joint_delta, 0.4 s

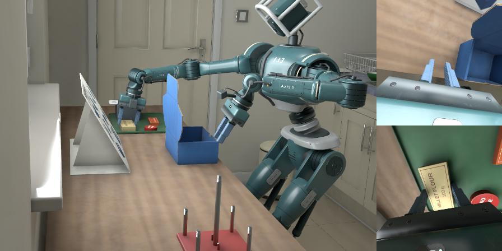R joints 76 36 -76 61 -108 80 -59, 626 -301 826, 19 -3 -98, -98 11 -19, 59. L joints 97 78 -94 115 84 -65 34, 474 329 928, 43 -17 -88, -12 -98 13, 26. Torso joints 320. Base. Camera 1149 1816 1376, -34 -91 -25, -94 34 4

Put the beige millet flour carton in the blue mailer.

R525509506520508532506490 B500500500
